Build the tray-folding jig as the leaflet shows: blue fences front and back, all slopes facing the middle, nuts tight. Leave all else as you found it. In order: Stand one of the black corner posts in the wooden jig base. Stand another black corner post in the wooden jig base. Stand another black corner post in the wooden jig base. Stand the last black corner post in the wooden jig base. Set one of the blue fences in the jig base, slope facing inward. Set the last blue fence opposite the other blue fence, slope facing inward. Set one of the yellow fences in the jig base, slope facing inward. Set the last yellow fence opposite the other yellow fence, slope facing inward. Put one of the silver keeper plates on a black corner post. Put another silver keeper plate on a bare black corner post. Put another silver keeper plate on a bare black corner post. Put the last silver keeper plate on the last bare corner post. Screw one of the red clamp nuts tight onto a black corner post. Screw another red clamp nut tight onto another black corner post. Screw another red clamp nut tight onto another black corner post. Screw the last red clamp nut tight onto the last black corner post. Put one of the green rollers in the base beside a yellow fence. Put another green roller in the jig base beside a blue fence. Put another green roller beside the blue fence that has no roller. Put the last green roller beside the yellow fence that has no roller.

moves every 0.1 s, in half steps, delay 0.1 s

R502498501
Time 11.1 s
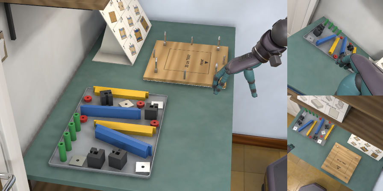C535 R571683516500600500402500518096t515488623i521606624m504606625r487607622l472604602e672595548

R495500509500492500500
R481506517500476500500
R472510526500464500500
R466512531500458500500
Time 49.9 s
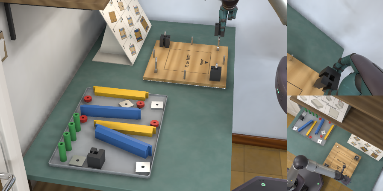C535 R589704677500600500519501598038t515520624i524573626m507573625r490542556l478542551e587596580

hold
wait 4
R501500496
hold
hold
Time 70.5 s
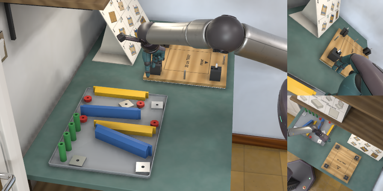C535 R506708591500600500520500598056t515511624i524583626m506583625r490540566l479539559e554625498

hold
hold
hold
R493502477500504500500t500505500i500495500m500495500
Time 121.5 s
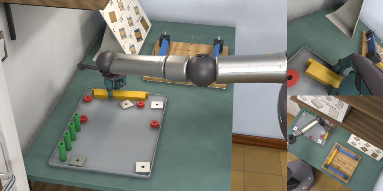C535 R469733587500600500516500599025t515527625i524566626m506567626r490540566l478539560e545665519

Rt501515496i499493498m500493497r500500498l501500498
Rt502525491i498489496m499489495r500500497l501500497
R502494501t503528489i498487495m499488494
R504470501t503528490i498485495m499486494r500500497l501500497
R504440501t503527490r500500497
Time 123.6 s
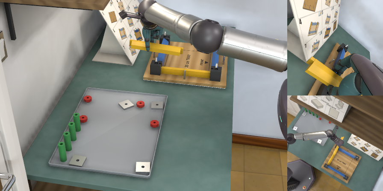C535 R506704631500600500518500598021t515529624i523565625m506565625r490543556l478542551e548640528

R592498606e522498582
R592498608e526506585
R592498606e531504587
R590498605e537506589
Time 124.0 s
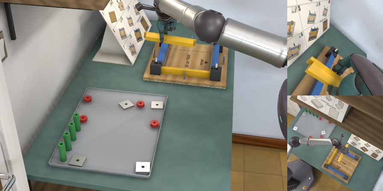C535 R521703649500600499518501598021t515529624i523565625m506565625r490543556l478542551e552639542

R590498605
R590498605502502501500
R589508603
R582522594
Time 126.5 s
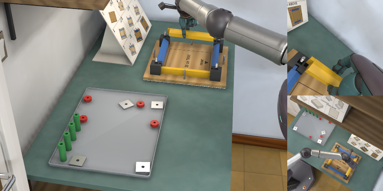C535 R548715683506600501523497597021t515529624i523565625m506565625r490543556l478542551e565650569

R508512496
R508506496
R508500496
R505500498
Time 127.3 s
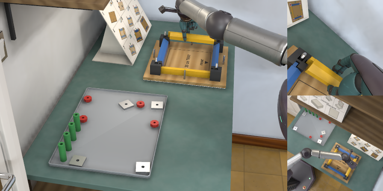C535 R549719682507600501523498597021t515529624i524564625m507565625r490543556l478542551e565652570

R499508497
hold
hold
hold
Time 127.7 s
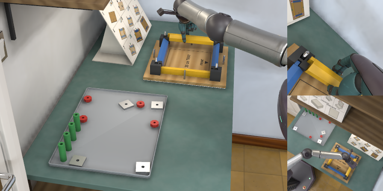C535 R549721682510599501523497597021t515529624i524564625m507565625r490543556l478542551e566654571

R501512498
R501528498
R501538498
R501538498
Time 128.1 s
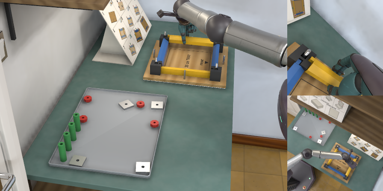C535 R548723683510599501523497597021t515529624i524564625m507565625r490543556l478542551e566656571

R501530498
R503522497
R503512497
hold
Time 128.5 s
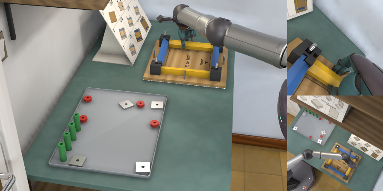C535 R548729682510599501523497597021t515529624i524564625m507565625r490543556l478542551e566659572

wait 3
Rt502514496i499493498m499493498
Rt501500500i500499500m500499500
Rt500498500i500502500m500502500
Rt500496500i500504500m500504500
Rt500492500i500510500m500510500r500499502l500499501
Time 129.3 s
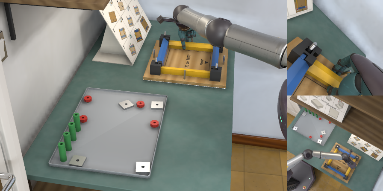C535 R549729682510599501523497597024t515526624i524566626m507566626r490543556l478542551e566659572

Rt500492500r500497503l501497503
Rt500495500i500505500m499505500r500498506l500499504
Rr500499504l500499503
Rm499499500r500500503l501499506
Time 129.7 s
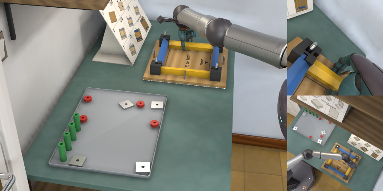C535 R548729682510599501523497597041t515519624i524575626m507575626r490540560l478540554e566660572

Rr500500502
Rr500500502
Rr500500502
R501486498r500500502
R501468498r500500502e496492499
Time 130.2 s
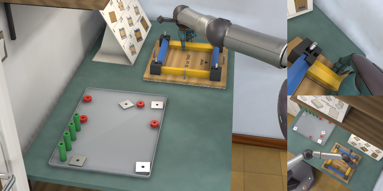C535 R548729682510599501523497597041t515519624i524575626m506575626r490540563l479539559e566660572

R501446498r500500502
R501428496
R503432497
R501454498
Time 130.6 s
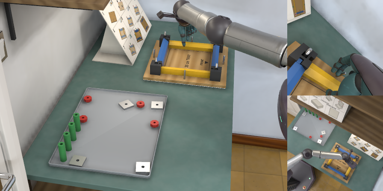C535 R548722683510599501523497597041t515519624i524575626m506575626r490540566l479539559e565656571

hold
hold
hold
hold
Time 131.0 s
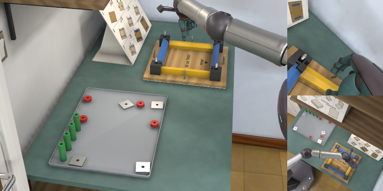C535 R548717683510599501523497597041t515519624i524575626m506575626r490540566l479539559e565653570

Rt500497501i499505501m500496498
Rt500488502i497515502m499482487
Rt500477501i495525500m499470467
Rt500474498i493524497m500475458
Rt500481497i494516496m501488464
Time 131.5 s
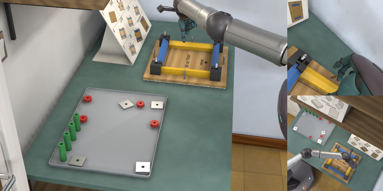C535 R548717683510599501523497597055t515502626i520595627m505550603r490540566l479539559e565653570

Rm501498480
hold
hold
R495498473t501508501i500495501m500500499
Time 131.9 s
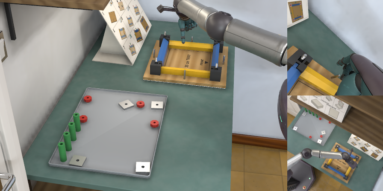C535 R548717683510599501523497597071t515488623i515605624m506544575r490540566l479539559e565653570

R485498444499498502500t501516501i500488502
R474496411499496502500t500515498i500488501
R467496389501494503500t500512493i500493499
R462498377501494503500t500509489e440464380
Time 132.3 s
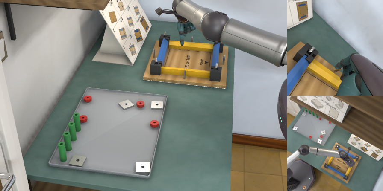C535 R545717673509600501521497598049t515504623i515591627m506544574r490540566l479539559e560650563

R462498371499494504500t500503494i500493489e449468379
R462498371499496504500t500504493i500492487e460470378
R462498371499496504500t500503495i500496492
R460500370499496502500i500498495
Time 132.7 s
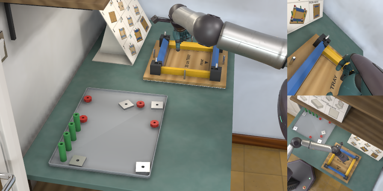C535 R539717652507600501518498598037t516511613i515582615m506544574r490540566l479539559e551643542

R460498370499494502500t500504498i500498501m500500499
R462498372499494502500t500500499i500498496m500499500
R462498372499494504500t500502499i500498500m500500499
R462500372t500504500i501496500m500500497r500500498l500501498e503486389
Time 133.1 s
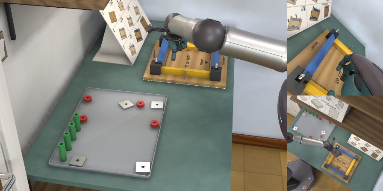C535 R532717630505600501515498599033t516514610i515580613m506543574r490540566l479539559e548638522

R462500372499494504500t500499501i500501499m500500501r500500501l500500501e507494388
R462500372t500498501m500500501r500500501l500500501
R462500372499494504500
R462498372499494504500
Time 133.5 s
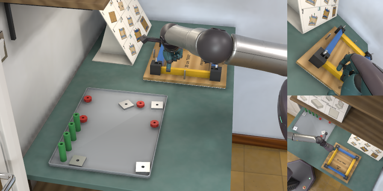C535 R525717608503600501512498599033t516514611i515580612m506543574r490540566l479539560e549636503

R462500372499494504500
R461502374497494503500e530508400
R462510377e530518407
R466536391497496501500
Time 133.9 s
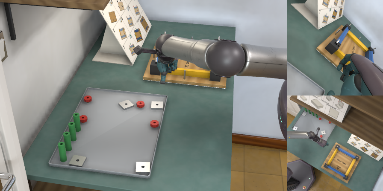C535 R518717586501600501509499600034t516513611i515581611m506544574r490540566l479539560e554635485

R474562411499496502500
R482578441
R492574470
R499550489
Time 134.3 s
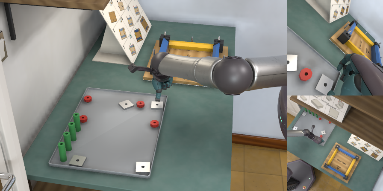C535 R513727572500600501507499600034t516513611i515581611m506544574r490540566l479539560e557642474

R501526498
hold
hold
hold
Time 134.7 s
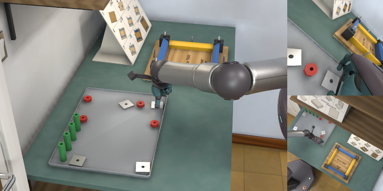C535 R513732571500600500507500600034t516513611i515581611m506544574r490540566l479539560e557645474

hold
hold
R503498503
R502500505
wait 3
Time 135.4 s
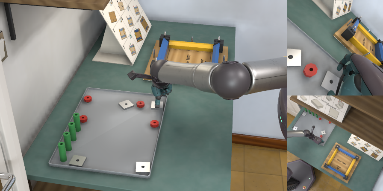C535 R513732572500600500507500600034t516513611i515581611m506544574r490540566l479539560e556645474

R504508501
R504518501
R504532501
R502538501
R502530501
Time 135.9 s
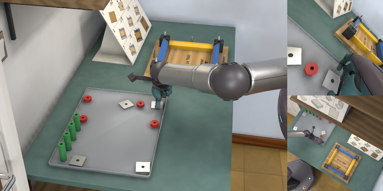C535 R513735572500600500507500600034t516513611i515581611m506544574r490540566l479539560e556647474

hold
hold
hold
Rt502511497i502488497
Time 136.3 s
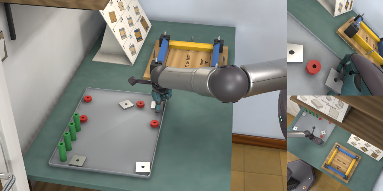C535 R513738572500600500507500600034t515513610i515581611m506544574r490540566l479539560e555649475

Rt500503500i500496500r500500499l500500499
Rt500506500i501494499m500500497r500500497l500500498
Rt500506499i501496498l501500497
R504488501m500500497r500500497
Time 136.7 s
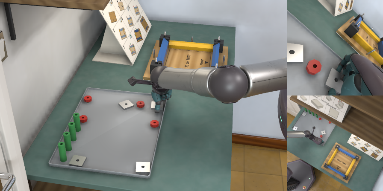C535 R513738572500600500507500600026t516518609i516575610m506544573r490540565l479539559e555649475

R504462501t501508496i501493496m500500497r500500497l501501497e506480496
R505426504500498500500m500500497r500500497e511458493
R508394507500496500500t501508497i501492497m500500497r500500497l500500498e518436491
R516378522500492500500m500500497r500500497l500500498e518420504
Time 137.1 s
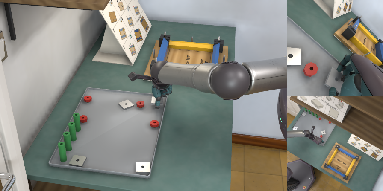C535 R513731572500600500506500600024t516520607i516574608m506544569r490540561l479540555e556646474

R529380540500486500500m500500497l500500498e519404519
R546402563500476500500m500500497r500501497l500501498e516394546
R563438587500468500500e512384580
R574470604498460499500m500501498l500501498e514374624
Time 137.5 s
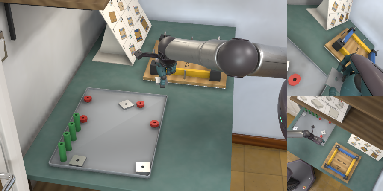C535 R518712579500600500496500600024t516520607i516574608m506544565r491541558l479540553e559630477

R580490612500458500500m500501498r499501499e528364664
R579496608500458500500e548366686
R572496597502462501500e566382688
R567496589502464501500r500501499l500501499e586402686
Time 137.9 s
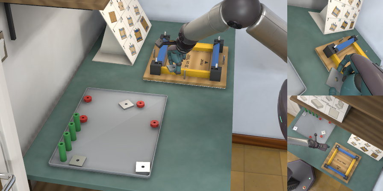C535 R529711595501600499476501597024t516520607i516574608m506545563r490542557l479541551e563608501

R560496582502466501500e600422683
R557494581502468501500e611440674
R555494578499470502500e618458661
R555494578499470502500
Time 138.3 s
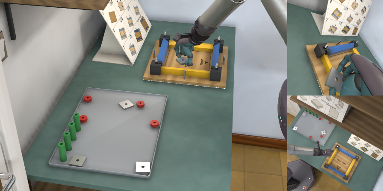C535 R541711611501600500455501589024t516520607i516574608m506545563r490542556l478542550e578593532

R556494577499470502500
R557494579501468503500
R563496587501466503500
R570496596501462503500e628528608
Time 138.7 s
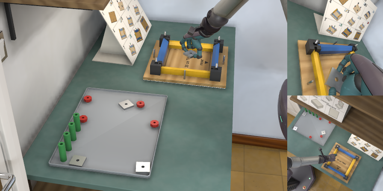C535 R550710624501600500439501579024t516520607i516574608m506545563r490542556l478542550e598590556

R578496605499460502500e621538597
R582496611499458502500
R584498612500456500500
R584498612502456501500
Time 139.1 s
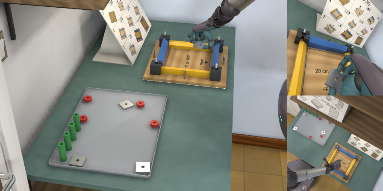C535 R562710642501600500422501563024t516520607i516574608m506545563r490542556l478542550e618596573

R582498611501456503500
R582498611499456502500
R582500611499456502500
R582504607500458500500
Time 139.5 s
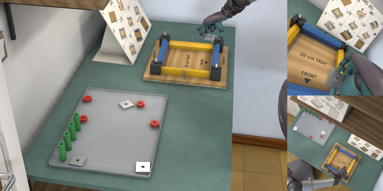C535 R575710662500600500408500540024t516520607i516574608m506545563r490542556l478542550e631608585

R569516587502466501500
R552526565502474501500
R529526538500484500500
hold
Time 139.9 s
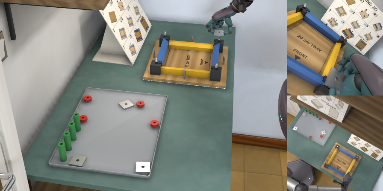C535 R586713676500600500402500521024t516520607i516574608m506545563r490542556l478542550e635625595

hold
hold
R501498498
hold
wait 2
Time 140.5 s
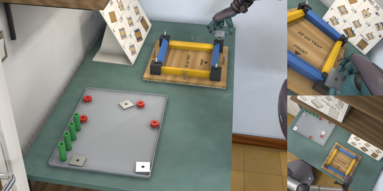C535 R587715678500600500402500519024t516520607i516574608m506545563r490542556l478542550e635630597

R499496496
hold
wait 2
R501500496
R500502494498502499500
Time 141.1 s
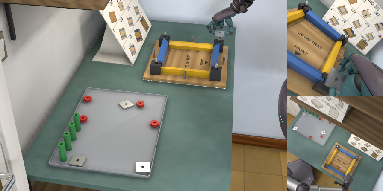C535 R587715677500600500402500520024t516520607i516574608m506545563r490542556l478542550e635629597

R500504494
R501508496
R501512498498500499500
R501518498
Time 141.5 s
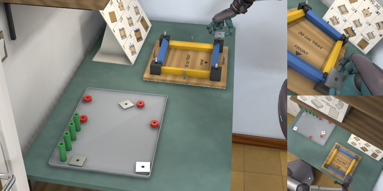C535 R587716677500600499402501520024t516520607i516574608m506545563r490542556l478542550e635629597

R501524498
R501530498
R501532498
R501530498
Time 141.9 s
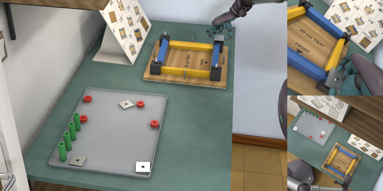C535 R587720677501600498402501520024t516520607i516574608m506545563r490542556l478542550e635632598

R501520498
hold
hold
hold
Rt500504499i500496499
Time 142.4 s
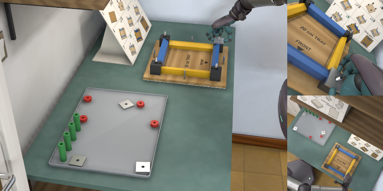C535 R587723677501600498402501520025t516520607i516574607m506545563r490542556l478542550e635634598

Rt500500501i500499500
Rt499498501i500502500
Rt499496502i499504500
Rt498494504i499507504m500499503r500499502l500499501
Rt499494504m500500506r500497503l501498505
R501496498t500497502m500497506r500498506l500499504
